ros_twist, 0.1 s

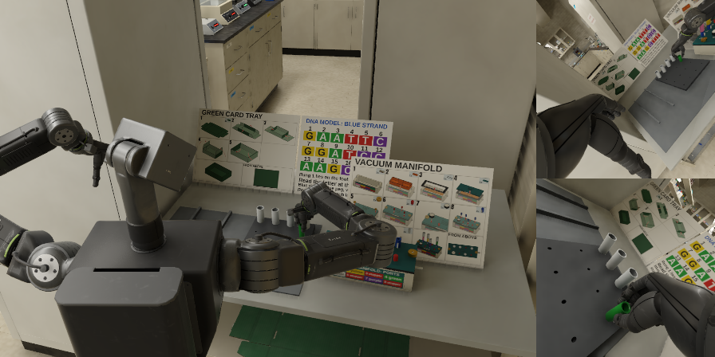R 580 -303 865, 0 1 -100, 96 29 1, 11, tips 13 27 105, 20 52 105, 5 49 105, -8 34 53, -16 31 49. L 399 206 1173, 0 0 -100, -91 42 0, 81, tips 13 10 103, 18 -89 104, 3 -90 105, -11 -90 102, -24 -88 86. Base. Camera -674 -291 1780, 86 6 -50, 5 -100 -4

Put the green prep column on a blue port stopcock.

right_twist: {linear: {x: 0.000, y: 0.000, z: 0.000}, angular: {x: 0.00, y: 0.00, z: 0.00}}
right_gripper: {position: 0.000}
right_thumb: {thumb_x: 0.000, thumb_y: 0.000, thumb_z: 0.000}
right_index: {index_x: 0.000, index_y: 0.000, index_z: 0.000}
right_middle: {middle_x: 0.000, middle_y: 0.000, middle_z: 0.000}
right_ring: {ring_x: 0.000, ring_y: 0.000, ring_z: 0.000}
right_little: {little_x: 0.000, little_y: 0.000, little_z: 0.000}
left_twist: {linear: {x: 0.000, y: 0.000, z: 0.000}, angular: {x: 0.00, y: 0.00, z: 0.00}}
left_gripper: {position: 0.081}
left_thumb: {thumb_x: 0.000, thumb_y: 0.000, thumb_z: 0.000}
left_index: {index_x: 0.000, index_y: 0.000, index_z: 0.000}
left_middle: {middle_x: 0.000, middle_y: 0.000, middle_z: 0.000}
left_ring: {ring_x: 0.000, ring_y: 0.000, ring_z: 0.000}
left_little: {little_x: 0.000, little_y: 0.000, little_z: 0.000}
cmd_vel: {linear: {x: 0.000, y: 0.000}, angular: {z: 0.00}}
